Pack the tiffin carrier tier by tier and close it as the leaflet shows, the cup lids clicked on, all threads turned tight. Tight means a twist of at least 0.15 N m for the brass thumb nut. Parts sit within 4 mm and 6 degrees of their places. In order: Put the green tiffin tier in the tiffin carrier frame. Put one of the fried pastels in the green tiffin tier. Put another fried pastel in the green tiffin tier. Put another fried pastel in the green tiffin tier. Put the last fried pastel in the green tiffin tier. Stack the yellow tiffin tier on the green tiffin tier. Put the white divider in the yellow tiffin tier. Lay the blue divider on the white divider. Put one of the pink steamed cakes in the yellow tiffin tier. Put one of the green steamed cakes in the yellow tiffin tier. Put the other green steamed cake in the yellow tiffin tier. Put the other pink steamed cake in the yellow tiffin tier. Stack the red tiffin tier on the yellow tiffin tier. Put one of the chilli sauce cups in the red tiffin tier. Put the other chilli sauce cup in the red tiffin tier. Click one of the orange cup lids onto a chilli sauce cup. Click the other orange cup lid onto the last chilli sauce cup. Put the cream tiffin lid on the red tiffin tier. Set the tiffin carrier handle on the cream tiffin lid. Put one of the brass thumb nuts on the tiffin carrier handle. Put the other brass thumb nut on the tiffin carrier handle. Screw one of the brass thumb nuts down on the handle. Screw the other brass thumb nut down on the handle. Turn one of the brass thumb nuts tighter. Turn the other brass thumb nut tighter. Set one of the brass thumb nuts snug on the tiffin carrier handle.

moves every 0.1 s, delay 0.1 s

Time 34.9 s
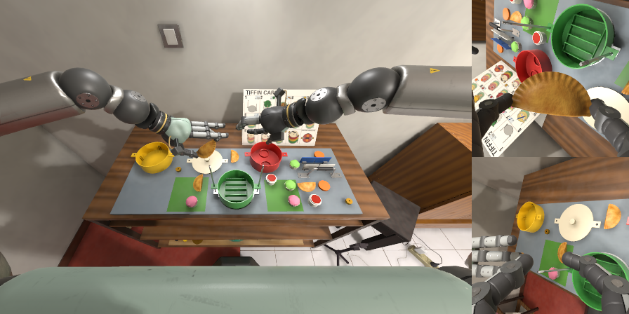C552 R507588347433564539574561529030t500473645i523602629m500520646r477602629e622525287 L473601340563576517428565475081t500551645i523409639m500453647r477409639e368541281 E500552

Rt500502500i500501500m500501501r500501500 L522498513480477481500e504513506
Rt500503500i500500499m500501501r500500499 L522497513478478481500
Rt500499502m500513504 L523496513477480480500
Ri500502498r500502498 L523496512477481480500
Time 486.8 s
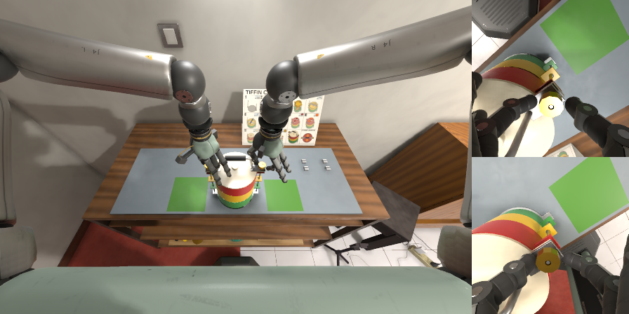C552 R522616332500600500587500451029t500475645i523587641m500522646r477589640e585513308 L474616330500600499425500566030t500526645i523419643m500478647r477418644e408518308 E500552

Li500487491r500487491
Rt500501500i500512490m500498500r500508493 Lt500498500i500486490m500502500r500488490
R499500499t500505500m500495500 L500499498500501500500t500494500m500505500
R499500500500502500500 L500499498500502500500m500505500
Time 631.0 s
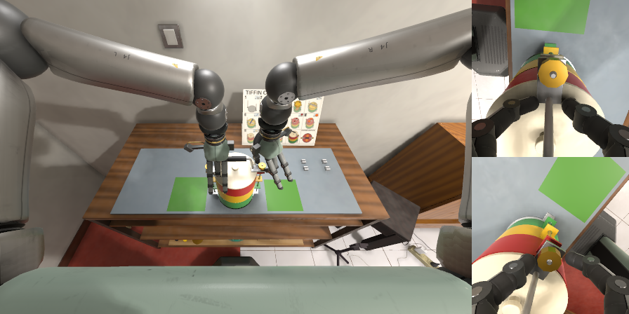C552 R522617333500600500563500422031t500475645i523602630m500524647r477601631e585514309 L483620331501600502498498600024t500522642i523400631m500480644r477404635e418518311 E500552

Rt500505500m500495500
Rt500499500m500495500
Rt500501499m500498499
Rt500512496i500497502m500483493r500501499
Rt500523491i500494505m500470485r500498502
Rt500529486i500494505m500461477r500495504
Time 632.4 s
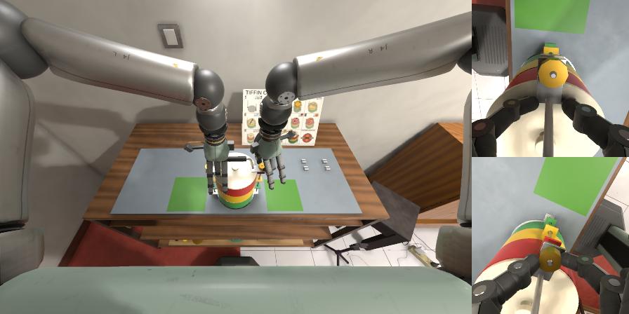C552 R522617332500600500546500411020t500480644i523586642m500517646r477585642e585515309 L484620331501600502499498600024t500522642i523400631m500480644r477404635e418518311 E500552

R500499500500510500500
R500499500500509500500i500499500r500496502
R500499500500509500500i500500499
R500499500500509500500
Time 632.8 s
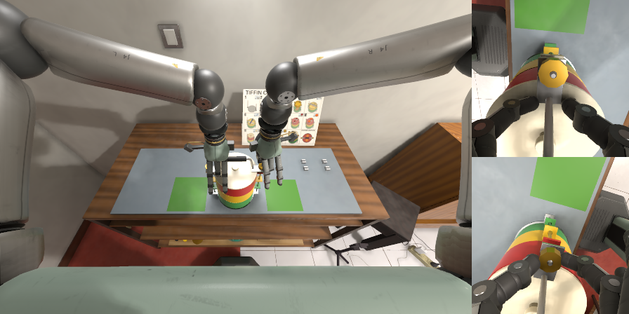C552 R522617333500600500533500406019t500480644i523583643m500517646r477580644e586516309 L484620331501600502499498600024t500522642i523400631m500480644r477404635e418518311 E500552

R500499500500509500500i500497501e499497499
R499499500501509500500i500495502
R499499499501509500500
R500499500500509500500
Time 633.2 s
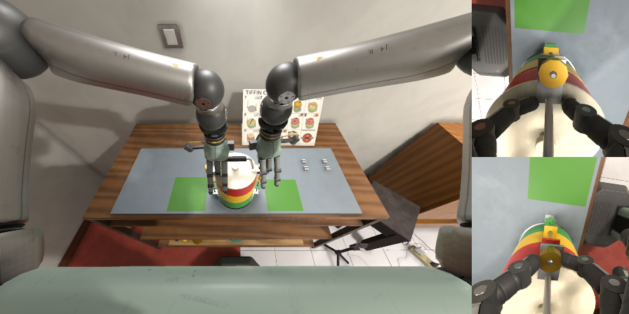C552 R522617333500600500520500402019t500481644i523580644m500517646r477578645e586516309 L484619331501600502499498600024t500522642i523400631m500480644r477404635e418518311 E500552

R500499500500509500500
R499499500500509500500
R499499500500509500500
R500499500500509500500
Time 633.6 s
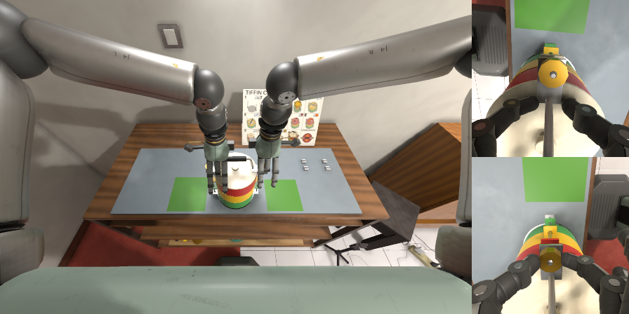C552 R522617333500600500506500400019t500481644i523578645m500517646r477578645e586517309 L483619331501600502499498600024t500522642i523400631m500480644r477404635e418518311 E500552

R500499500500509500500
R499499500500509500500
R499499500500509500500
R500499500500509500500
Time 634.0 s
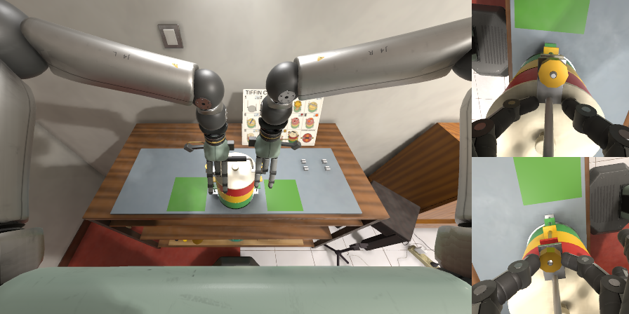C552 R522617333500600500493500400019t500481644i523578645m500517646r477578645e587517310 L483619331501600502499498600024t500522642i523400631m500480644r477404635e418518311 E500552

R500499500500509500500
R499499499500509499500
R499499499500509499500
R500499500500509500500
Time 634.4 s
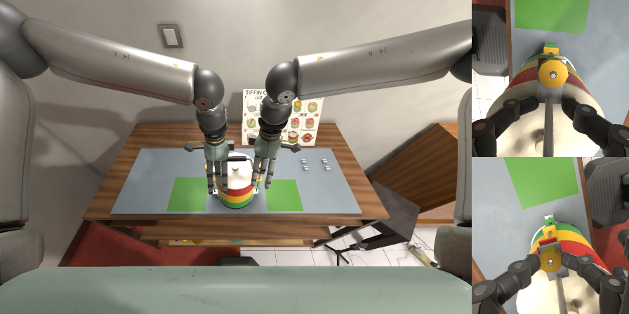C552 R522617332500600500479500402019t500481644i523578645m500517646r477578645e587518310 L483619331500600502499498600024t500522642i523400631m500480644r477404635e418518311 E500552

R500499500500509500500
R500499500500509500500
R499499500500509500500
R499499500500509500500
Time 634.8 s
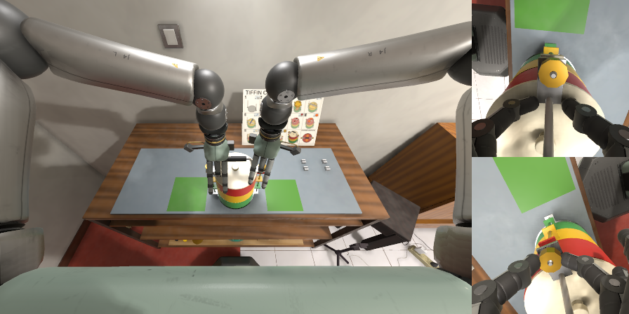C552 R522617333500600500466500406019t500481644i523578645m500517646r477578645e587519310 L484619331501600502499498600024t500522642i523400631m500480644r477404635e418518311 E500552

R500499500500509500500
R500499500501509500500
R500499499501509500500
R500499499500509500500
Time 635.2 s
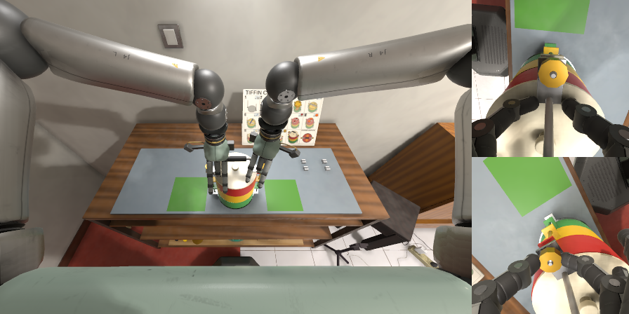C552 R522617333500600501454500411019t500481644i523578645m500517646r477578645e587520310 L484620331501600502499498600024t500522642i523400631m500480644r477404635e418518311 E500552

R500499500500509500500
R499499500500509500500
R499499500500509500500e498498500
R500499500500509500500
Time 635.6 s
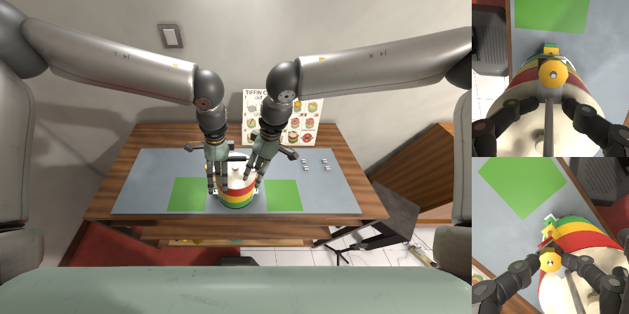C552 R522617333500600500442500418019t500481644i523578645m500517646r477578645e588521311 L483620331501600502499498600024t500522642i523400631m500480644r477404635e418518311 E500552

R500499500500509499500
R500499500500508499500
R500499500500505500500
hold
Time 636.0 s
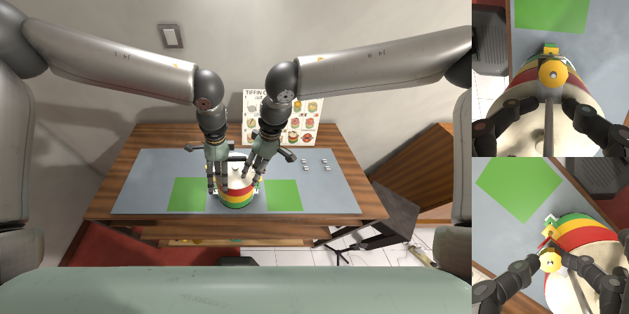C552 R522617333500600500433500426019t500481644i523578645m500517646r477578645e587520311 L484620331501600502499498600024t500522642i523400631m500480644r477404635e418518311 E500552

R500499499500501500500
hold
hold
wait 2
R499498500
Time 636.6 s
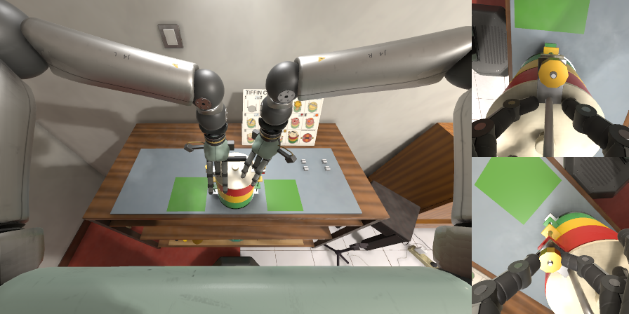C552 R522617332500600500432500427019t500481644i523578645m500517646r477578645e588521311 L484620331501600502499498600024t500522642i523400631m500480644r477404635e418518311 E500552

R499498499
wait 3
Rt500520492m500469485
Rt500507498m500489496
Rt500499500m500500501
Rm500501500
Rt500500499
Rt500500499m500500499
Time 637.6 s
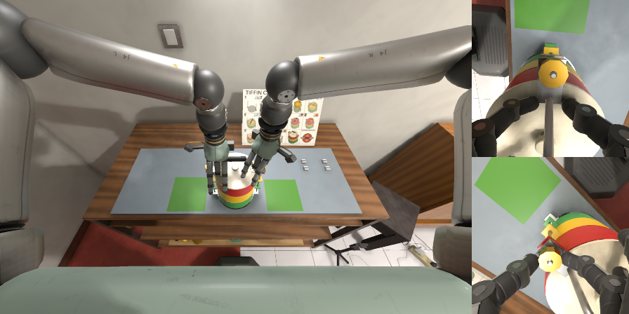C552 R522617332500600500432500427024t500478645i523578645m500520647r477578645e588521311 L483620331501600502499498600024t500522642i523400631m500480644r477404635e418518311 E500552

Rt500498499m500502499
Rt500497500m500503499
Rt500497500
Ri500506497m500503500r500506497
R500500500500499500500i500513493r500514492
R500500500500497500500t500499501i500514492m500502501r500519489
R500500500500493500500i500513492r500515490
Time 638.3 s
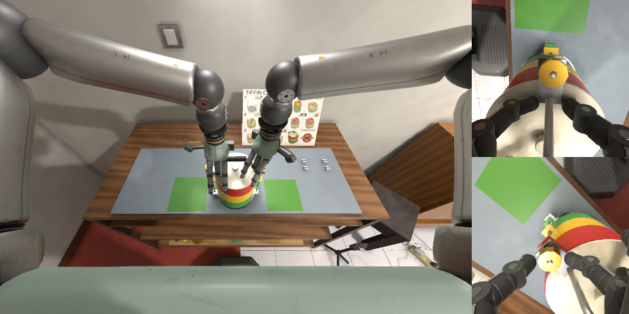C552 R522617332500600500432500427031t500475644i523583642m500523646r477583643e588520311 L483620331501600502499498600024t500522642i523400631m500480644r477404635e418518312 E500552

R500500500500484500500i500511493r500511491
R499499500500473500500i500509494r500507494
R499499499500462500500i500506495
R500500499500454500500i500503497r500503498e496491498
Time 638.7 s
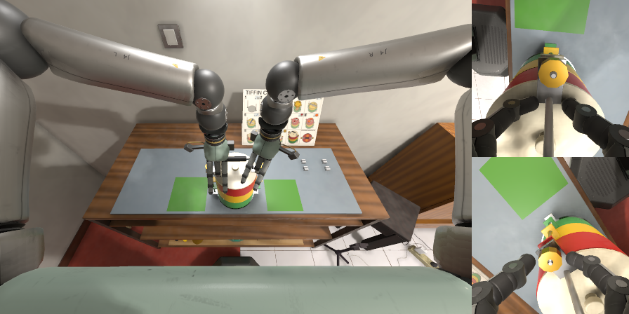C552 R522616332500600500452500412033t500474645i523599632m500525647r477599631e587520310 L483620331500600502499498600024t500522642i523400631m500480644r477404635e418518312 E500552

R500501499500450500500i500503497
R499500500501448501500
R499500500500449501500e497492497
R500500500500452500500
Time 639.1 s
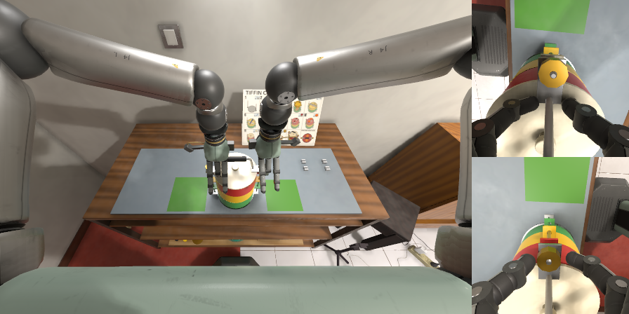C552 R522617332500600500522500403033t500474645i523600632m500525647r477603629e586517310 L484620331501600502499498600024t500522642i523400631m500480644r477404635e418518312 E500552

R500499500500470500500i500504496
R500499499500490500500
hold
R499500500
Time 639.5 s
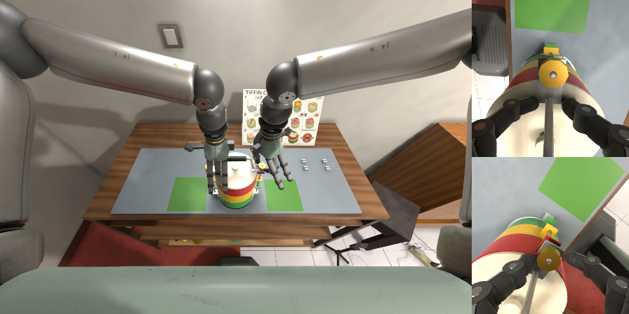C552 R522616332500600500563500423033t500474645i523600631m500525647r477602629e585514309 L484619331501600502499498600024t500522642i523400631m500480644r477404635e418518311 E500552

hold
R499501501
hold
hold
R500500500
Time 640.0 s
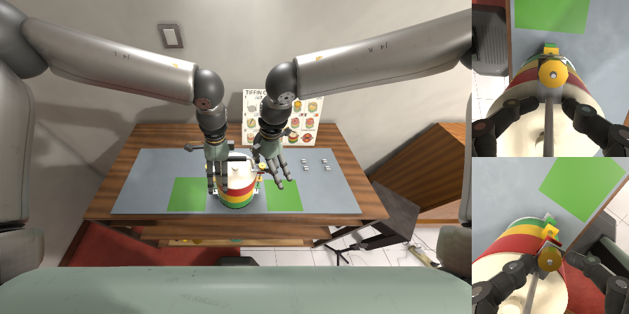C552 R522617333500600500563500422033t500474645i523600631m500525647r477602629e585514309 L483619331501600502499498600024t500522642i523400631m500480644r477404635e418518311 E500552

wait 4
R499500500
hold
hold
hold
Rt500504500i500503498m500496500
Rt500505500m500495500
Rt500505500m500495500
Rt500505500m500495500
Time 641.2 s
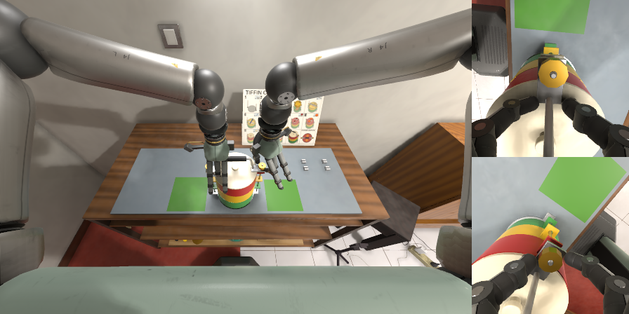C552 R522617333500600500563500422028t500477645i523601630m500522647r477602629e585514309 L483619331501600502499498600024t500522642i523400631m500480644r477404635e418518311 E500552

Rt500501500m500499500
Rt500510496i500498502m500484494r500499501
Rt500520491i500494505m500469485r500496504
Rt500527486m500460476r500493506
R499500500500502500500i500494505m500461477r500493506
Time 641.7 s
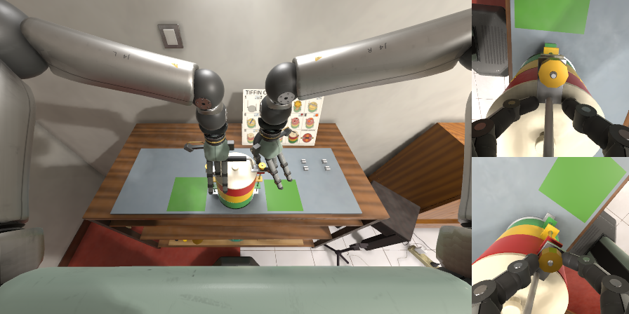C552 R522617333500600500563500422021t500480644i523599632m500519646r477600631e585514309 L483619331501600502499498600024t500522642i523400631m500480644r477404635e418518311 E500552

R499500500500505500500t500527487i500494505r500493505
R499499500500508500500t500524489i500493505m500464480r500493505
R499499500500509500500t500518493i500493505m500472487r500494505
R500499500500509500500t500513496i500493504m500479492r500493504
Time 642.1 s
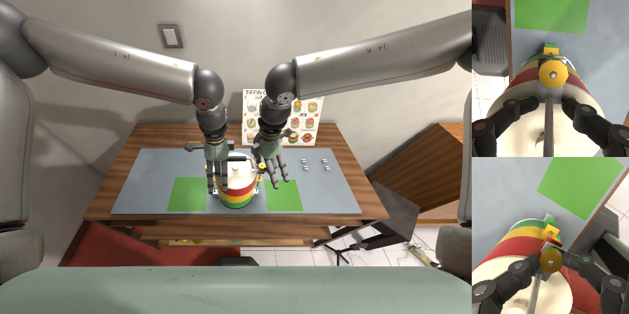C552 R522617333500600500556500417020t500481644i523592638m500518646r477592638e585515309 L483619331500600502499498600024t500522642i523400631m500480644r477404635e418518311 E500552

R500499500500509500500t500514495i500494504m500477490r500495503
R500500500501509500500t500515494i500495503m500476489r500499501
R500500500501509500500t500516494i500495503m500475489
R500499500500509500500t500517494i500498501m500474489
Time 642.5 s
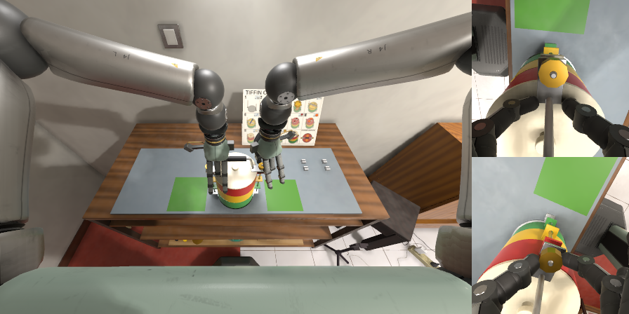C552 R522617333500600500544500410020t500480644i523585642m500518646r477584643e585516309 L483619331501600502498498600024t500522642i523400631m500480644r477404635e418518311 E500552

R499499500500509500500t500518492i500499501m500472487
R499500500500509500500t500521491i500499500m500469484
R499500499500509500500t500523489i500500499m500465481
R500499499500510500500t500525488i500502499m500462478
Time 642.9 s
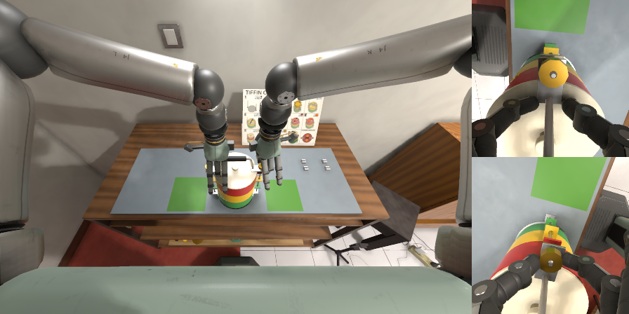C552 R522617333500600500532500405020t500481644i523583643m500518646r477587642e586516310 L483619331500600502499498600024t500522642i523400631m500480644r477404635e418518311 E500552

R500499500500509500500t500526487i500498501e499499500
R499500500500509500500m500462478
R499499500500509500500i500500499
R500499500500509500500i500500499
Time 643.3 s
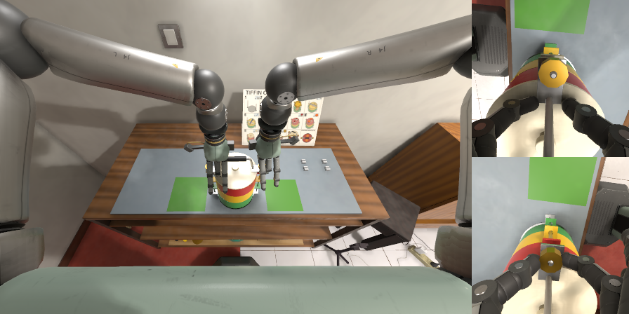C552 R522617333500600500518500402019t500481644i523581644m500518646r477587641e586517310 L483620331501600502499498600024t500522642i523400631m500480644r477404635e418518312 E500552

R500500500500509500500i500499500
R499499500500510500500i500495502
R499499500500510500500
R500499500500509500500
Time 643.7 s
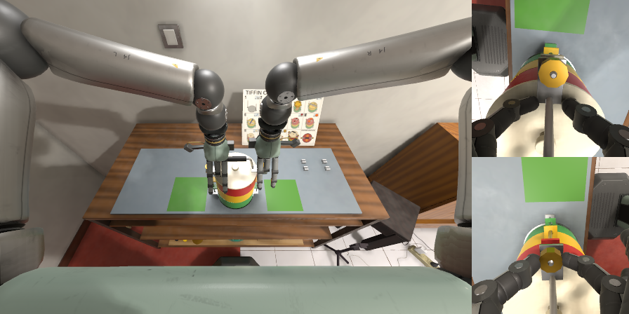C552 R522617333500600500505500400019t500481644i523579644m500518646r477587641e586517310 L483620331500600502499498600024t500522642i523400631m500480644r477404635e418518312 E500552

R500499500500509500500
R499499500500509500500
R499499500500509500500
R499499500500509500500
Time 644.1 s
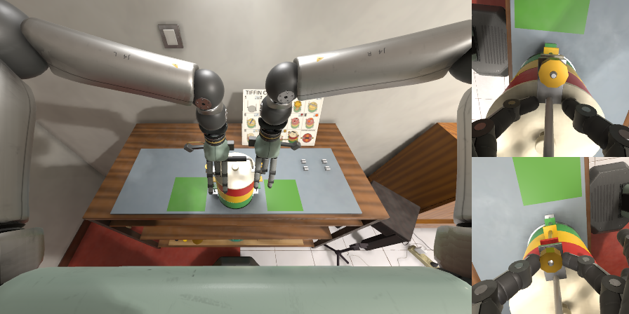C552 R522617333500600500492500400019t500481644i523578645m500518646r477587641e587518310 L483620331500600502499498600024t500522642i523400631m500480644r477404635e418518312 E500552

R499499500500509500500
R499499500500509500500
R499499500500510499500
R499499500500510499500
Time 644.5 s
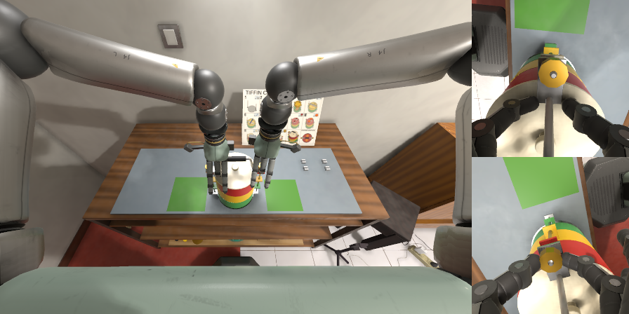C552 R522617333500600500478500402019t500481644i523578645m500518646r477587641e587519310 L483620331500600502498498600024t500522642i523400631m500480644r477404635e418518312 E500552

R500499499500509500500
R500500499501508500500e501499499
R500500500500506500500
R500499500500504500500
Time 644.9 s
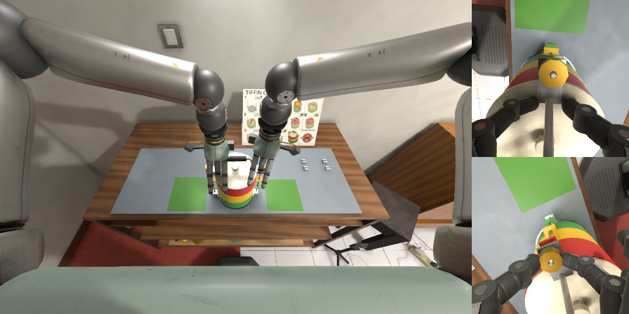C552 R522617333500600500467500406019t500481644i523578645m500518646r477587641e587519310 L483619331500600502499498600024t500522642i523400631m500480644r477404635e418517311 E500552

R500500500500498500500
hold
hold
hold
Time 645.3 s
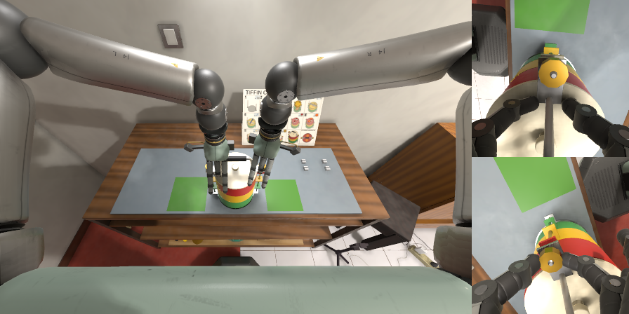C552 R522617333500600500468500405019t500481644i523578645m500518646r477587641e587519310 L483619331501600502499498600024t500522642i523400631m500480644r477404635e418518311 E500552

hold
R499500499500504500500
R499500499500507500500
hold
hold
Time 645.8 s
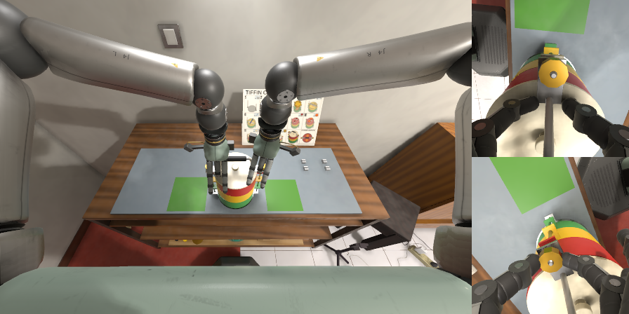C552 R522617333500600500463500407019t500481644i523578645m500518646r477587641e587519310 L483619331500600502499498600024t500522642i523400631m500480644r477404635e418517311 E500552

hold
Rt500513495m500479491r500501499 Li500499499r500495496
Rt500501500m500499500r500501500 Lt500506503m500493503r500494495
R500500500t500499500m500501500 Lt500507503i500498498
R500500500r500501499 Li500498498
